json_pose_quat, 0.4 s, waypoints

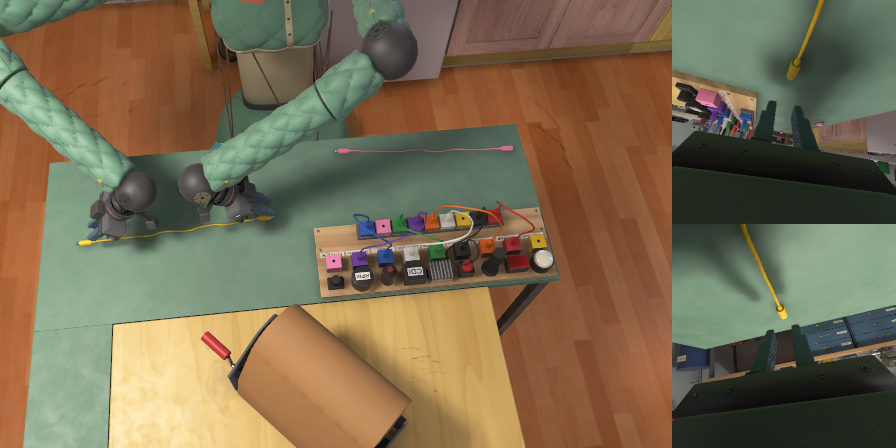R 755 -472 64, 3 -67 -74, 100 1 3, 23. L 733 -56 67, -4 68 -73, -100 -8 -2, 23. Base. Camera 1468 -5 1451, -43 7 -90, 11 99 2
{"right": {"position": [0.755, -0.472, 0.064], "rotation": [0.267, 0.659, 0.659, -0.243], "gripper": 0.023}, "left": {"position": [0.733, -0.056, 0.067], "rotation": [0.253, -0.688, 0.628, 0.262], "gripper": 0.023}, "base": [0.000, 0.000, 0.000]}

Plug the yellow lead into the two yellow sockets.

{"right": {"position": [0.755, -0.501, 0.061], "rotation": [0.276, 0.640, 0.668, -0.259]}, "left": {"position": [0.733, -0.076, 0.064], "rotation": [0.262, -0.672, 0.634, 0.279]}}
